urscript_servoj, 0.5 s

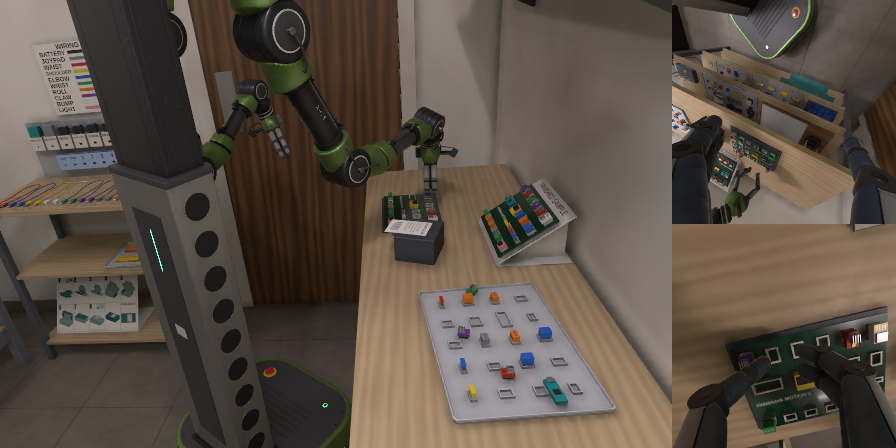R joints 7 21 80 20 -70 143, 641 -256 73, -5 -4 -100, -88 -47 6, 27, tips 0 -23 145, 12 22 147, -12 21 146. L joints 6 -3 130 0 -101 -132, 441 190 187, 0 -48 -88, 68 64 -36, 126, tips 0 75 145, 12 -74 147, -12 -74 147. Torso joints 671. Base. Camera -617 -991 679, 66 61 -44, 64 -76 -10
servoj([0.1148, 0.3578, 1.4010, 0.3549, -1.2238, 2.5032]) # right
rq_move(200) # right
set_thumb([0.000, -0.023, 0.145]) # right
set_index([0.012, 0.022, 0.147]) # right
set_middle([-0.012, 0.021, 0.146]) # right
servoj([0.0985, -0.0609, 2.2677, -0.0031, -1.7547, -2.2987]) # left
rq_move(0) # left
set_thumb([0.000, 0.075, 0.145]) # left
set_index([0.012, -0.074, 0.147]) # left
set_middle([-0.012, -0.074, 0.147]) # left
set_torso([0.671])
set_base([0.000, 0.000, 0.0000])

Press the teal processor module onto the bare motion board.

servoj([0.3932, 0.1228, 1.7875, 0.3464, -1.3739, 2.5466]) # right
set_middle([-0.012, 0.022, 0.146]) # right
servoj([0.0980, -0.0599, 2.2656, -0.0038, -1.7538, -2.2985]) # left
set_base([0.000, 0.000, 0.0004])
